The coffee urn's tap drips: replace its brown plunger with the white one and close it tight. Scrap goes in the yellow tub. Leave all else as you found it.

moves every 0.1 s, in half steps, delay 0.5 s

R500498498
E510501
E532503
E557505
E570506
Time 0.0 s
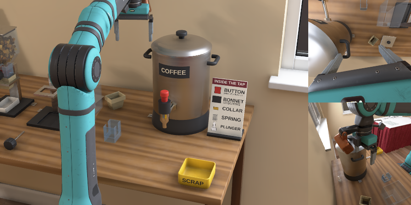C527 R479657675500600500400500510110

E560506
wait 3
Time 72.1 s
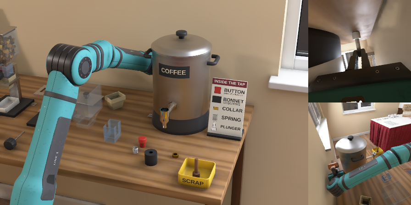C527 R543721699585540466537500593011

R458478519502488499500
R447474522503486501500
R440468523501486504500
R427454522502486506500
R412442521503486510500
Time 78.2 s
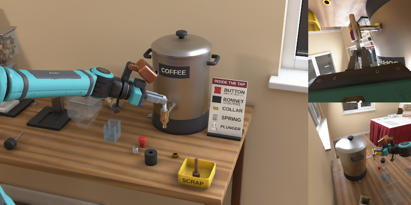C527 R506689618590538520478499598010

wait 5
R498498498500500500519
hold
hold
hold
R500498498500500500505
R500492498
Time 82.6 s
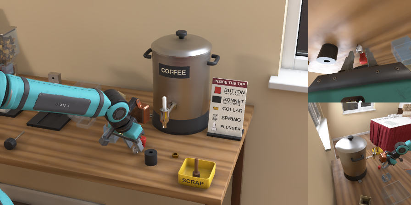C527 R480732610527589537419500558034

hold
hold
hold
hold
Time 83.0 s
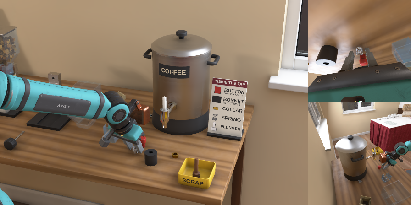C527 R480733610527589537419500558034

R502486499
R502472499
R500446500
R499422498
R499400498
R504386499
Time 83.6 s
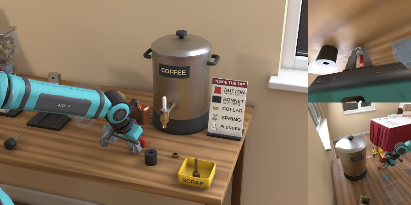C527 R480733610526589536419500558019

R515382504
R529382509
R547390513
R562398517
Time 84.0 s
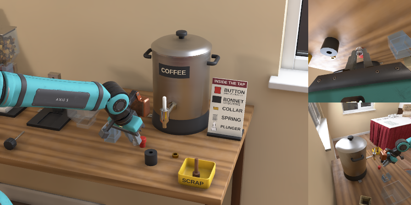C527 R481723610526589536419500558019

R572406522
R578412523
R575420522
R568430520
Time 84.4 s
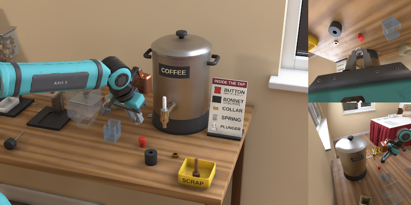C527 R484702611526589536419500558019

R552456514
R536484509
R518506504
R507516503
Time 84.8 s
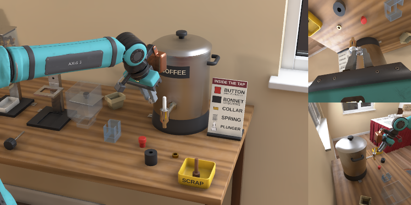C527 R497685616526590536419500558019

R500514500
hold
hold
hold
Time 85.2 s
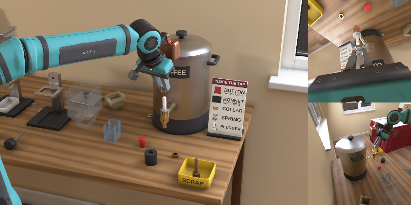C527 R506678618526590536419500558019

hold
hold
R498500497
R497506495
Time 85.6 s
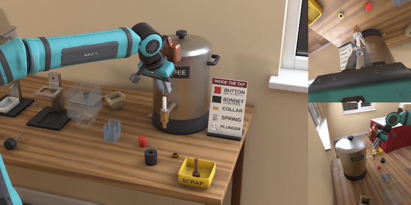C527 R506681619526589536419500558019

R497520495
R496532498
R497542500
R499544498
R499544498
R498542497
R498534497
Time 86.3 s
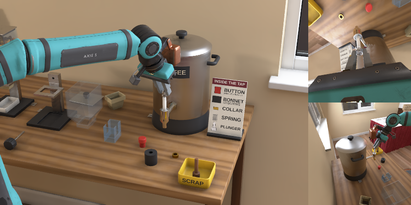C527 R506683618526589536419500558019

R498526497
R499514498
hold
hold
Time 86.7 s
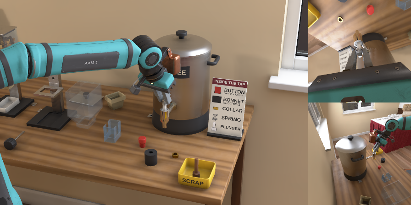C527 R506692618526589536419500558019

hold
R499498498502500499514
hold
hold
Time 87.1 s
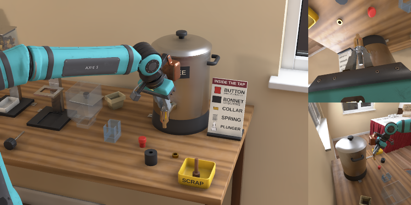C527 R506696618526589536419500558019

hold
R498490497
R498478497
R498452497
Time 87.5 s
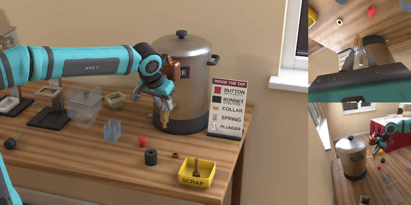C527 R506696618526589537419500558033

R497420500
R499402496
R502404489
R511432475
R519472462
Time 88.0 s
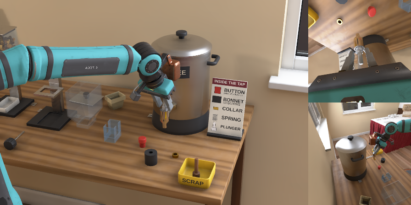C527 R506695618527589537419500558033

R529520447500500500504
R535562436
R532594438
R526614450502502499500
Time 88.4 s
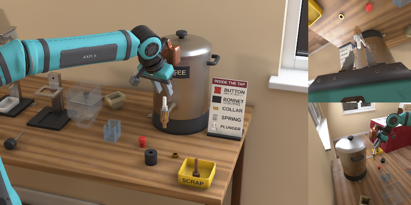C527 R506680618527589537419500558033

R515624470
R506630484
R500628493
R498622497
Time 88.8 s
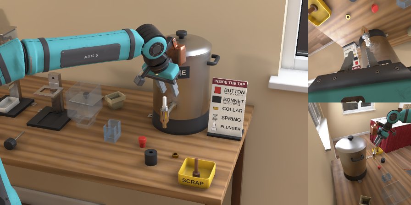C527 R511681610526589537419500558037

R499600498
R499572498
R499540498
R498518497
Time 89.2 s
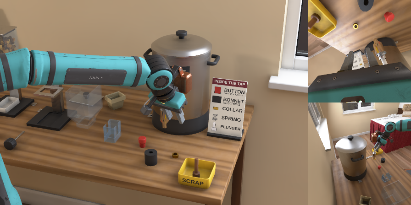C527 R515703603527589538419500559037

hold
hold
hold
R497504500
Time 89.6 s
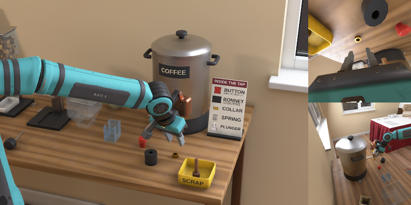C527 R515722603527589537419500559037

R497514500
R497530500498498501500
R497540500
R497538500
R499528498
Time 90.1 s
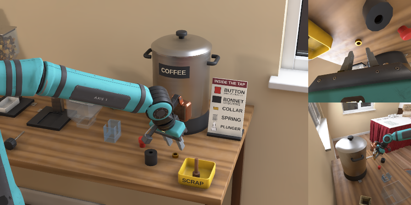C527 R515725603527589537419500559037

hold
hold
hold
R497498500500500500479
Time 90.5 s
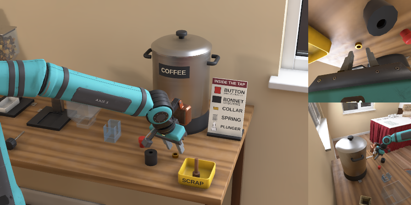C527 R515730603526589537419500558037

hold
hold
hold
hold
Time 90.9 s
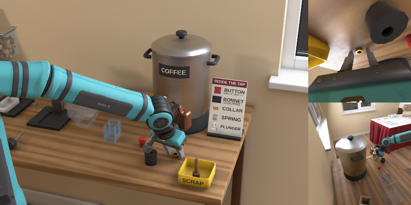C527 R515734603526589537419500558037

hold
R499484498
R499466498
R499434498
R498404497
R499380498
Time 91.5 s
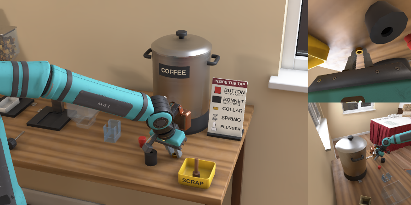C527 R515734603526589537419500558020

R499368498
R497362500
R496360501
R491364511
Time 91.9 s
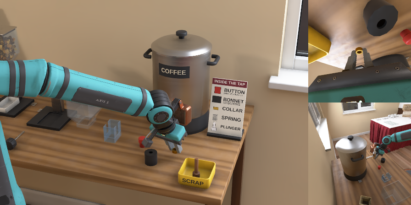C527 R515727603526589537419500558020

R484372526
R472392550
R460418568
R460454571
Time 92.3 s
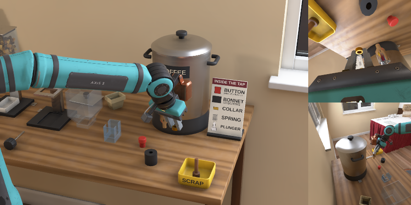C527 R515704603526589537419500558020

R468486558
R480512534
R489522515
R493518505
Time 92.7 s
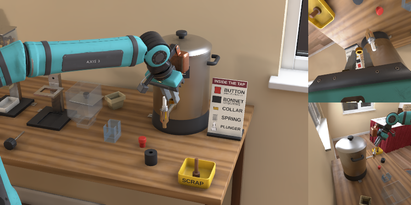C527 R511682609526589536419500558020

hold
R498500497
hold
hold
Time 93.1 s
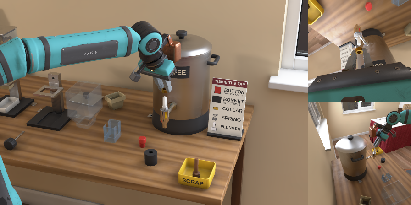C527 R506680618526589536419500558020

R500502497
R502508496
R500520497
R499530498
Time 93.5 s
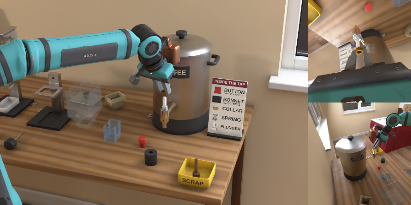C527 R506682619526589537419500558020

R499536498
R499538498
R498534497
R498526497
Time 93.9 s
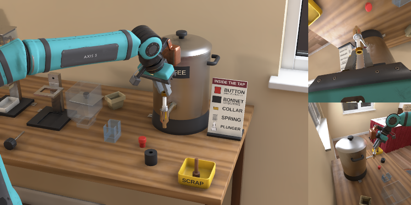C527 R506683619526589537419500558020

hold
R499504498
hold
hold
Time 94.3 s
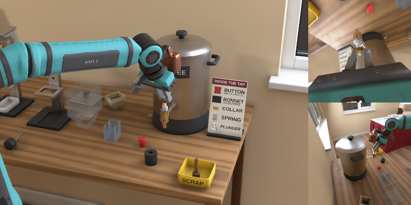C527 R506690619526589537419500558020

R499500498500500500514
hold
hold
hold
R497490500
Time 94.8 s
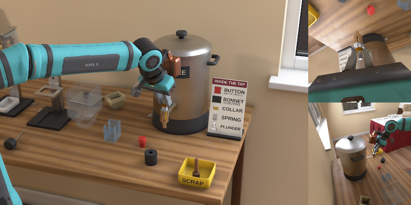C527 R506693618526589537419500558020

R497478500
R498460497
R498438497
R496438491498504501500
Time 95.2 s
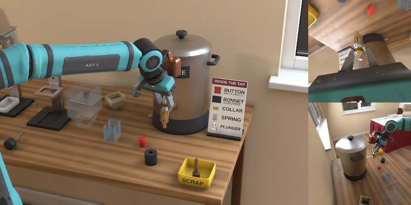C527 R506693619526589537419500558034

R490456483495510506500
R484492467489518513500
R476526455486526518500
R472548446482530522521
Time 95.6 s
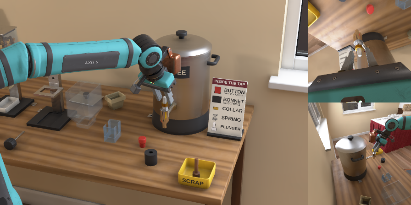C527 R506689618526589537419500558034

R469556440478532524500
R469558439478534524500
R468560440478534523500
R469570440479534525500
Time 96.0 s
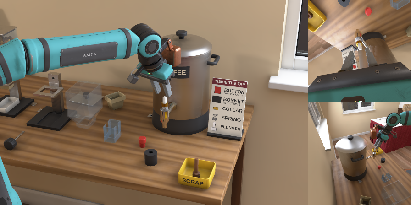C527 R505683615524592531423498564034

R470584443479532524500
R473596451484528521500
R479598464487520513500
R487584477492512507500
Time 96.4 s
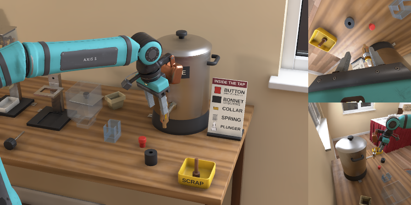C527 R499693605515598516438497578055

R494562490
R497538496499502502500
hold
hold
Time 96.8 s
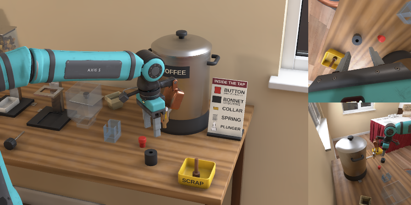C527 R495709595503600503455499589055

hold
hold
hold
R498510499
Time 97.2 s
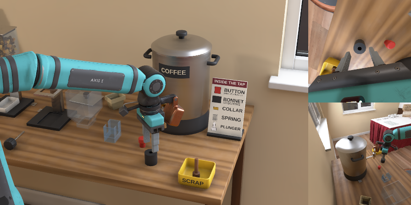C527 R494720594500600500458500591055

R498524499
R498548499500498500500
R497562497
R497560496
R497544496
R498522499
